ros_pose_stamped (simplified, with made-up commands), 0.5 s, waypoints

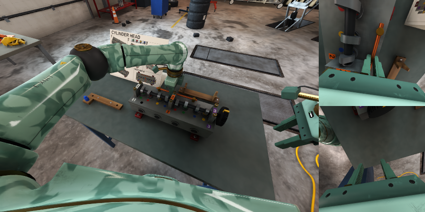R 306 -337 216, 0 0 -100, 94 -34 0, 50. L 535 4 116, 0 0 -100, 97 -26 0, 9. Base. Camera 134 11 531, 59 9 -80, 15 -99 0
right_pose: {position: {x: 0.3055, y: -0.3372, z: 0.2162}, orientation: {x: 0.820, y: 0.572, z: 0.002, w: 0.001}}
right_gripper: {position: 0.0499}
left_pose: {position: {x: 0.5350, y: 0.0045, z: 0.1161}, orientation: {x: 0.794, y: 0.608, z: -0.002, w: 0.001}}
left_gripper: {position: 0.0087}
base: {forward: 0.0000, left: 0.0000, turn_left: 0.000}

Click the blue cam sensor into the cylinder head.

right_pose: {position: {x: 0.3053, y: -0.3372, z: 0.2159}, orientation: {x: 0.820, y: 0.573, z: 0.002, w: 0.001}}
left_pose: {position: {x: 0.5361, y: 0.0041, z: 0.1259}, orientation: {x: 0.793, y: 0.609, z: -0.002, w: 0.001}}
left_gripper: {position: 0.0217}
